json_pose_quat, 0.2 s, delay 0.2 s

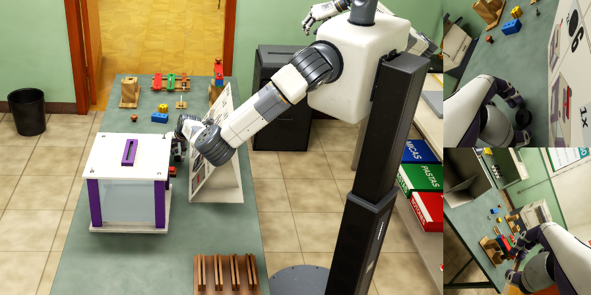R 429 -380 424, 42 -10 -90, 52 84 15, 22, tips 15 28 124, 24 65 125, 6 66 125, -10 41 66, -21 39 59. L 586 215 29, 0 -1 -100, -96 27 0, 43, tips 15 -18 124, 23 -76 125, 7 -76 125, -10 -40 66, -22 -39 60. Base. Camera -586 1364 1134, 54 -64 -54, -75 -66 5
{"right": {"position": [0.429, -0.380, 0.424], "rotation": [0.223, 0.282, 0.933, 0.012], "gripper": 0.022, "thumb": [0.015, 0.028, 0.124], "index": [0.024, 0.065, 0.125], "middle": [0.006, 0.066, 0.125], "ring": [-0.010, 0.041, 0.066], "little": [-0.021, 0.039, 0.059]}, "left": {"position": [0.586, 0.215, 0.029], "rotation": [0.002, 0.603, -0.798, 0.001], "gripper": 0.043, "thumb": [0.015, -0.018, 0.124], "index": [0.023, -0.076, 0.125], "middle": [0.007, -0.076, 0.125], "ring": [-0.010, -0.040, 0.066], "little": [-0.022, -0.039, 0.060]}, "base": [0.000, 0.000, 0.000]}

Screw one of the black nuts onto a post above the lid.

{"right": {"thumb": [0.015, 0.027, 0.125], "ring": [-0.010, 0.041, 0.065]}, "left": {"position": [0.585, 0.215, 0.018], "rotation": [0.002, 0.603, -0.797, 0.002], "gripper": 0.042, "index": [0.024, -0.076, 0.125], "little": [-0.021, -0.039, 0.059]}}
